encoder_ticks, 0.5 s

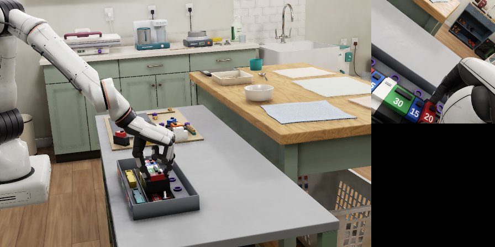R joints 43 10 116 38 42 -92, 527 -281 84, 1 2 -100, 100 3 1, 22, tips 21 35 177, 22 92 178, 10 64 89, -14 61 80, -31 59 72. Torso joints 405. Base. Camera 338 -1584 605, 20 94 -27, 97 -23 -5
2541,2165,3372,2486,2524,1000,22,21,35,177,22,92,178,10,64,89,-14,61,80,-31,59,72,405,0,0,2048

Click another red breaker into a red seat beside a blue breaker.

2541,2170,3377,2499,2516,989,7,23,50,174,24,77,174,10,64,89,-15,61,79,-30,59,73,405,0,0,2048
